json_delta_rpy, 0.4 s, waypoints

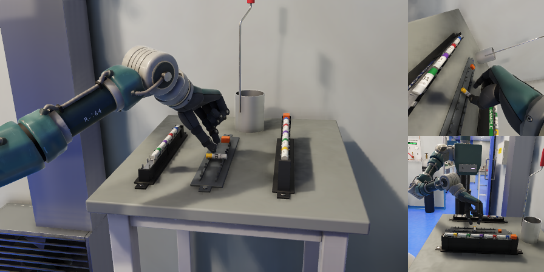R 607 6 927, 45 3 -89, 21 97 14, 9, tips 15 30 125, 15 64 125, 7 44 74, -10 40 66, -21 39 60. Base. Camera 626 -780 1214, -4 94 -33, 100 4 -3

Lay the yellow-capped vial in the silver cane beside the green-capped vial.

{"arm": {"position": {"x": 2.6, "y": 0.6, "z": -1.9}, "rotation": {"roll": 0.1, "pitch": 0.1, "yaw": 3.4}, "thumb": {"thumb_x": -0.3, "thumb_y": -0.4, "thumb_z": -0.7}, "index": {"index_x": -0.2, "index_y": 0.1, "index_z": 0.4}, "middle": {"middle_x": -0.9, "middle_y": -0.6, "middle_z": -0.4}, "ring": {"ring_x": 0.0, "ring_y": -0.1, "ring_z": 0.0}, "little": {"little_x": 0.2, "little_y": 0.0, "little_z": 0.1}}, "base": {"forward": 0.0, "left": 0.1, "turn_left": 0.0}}
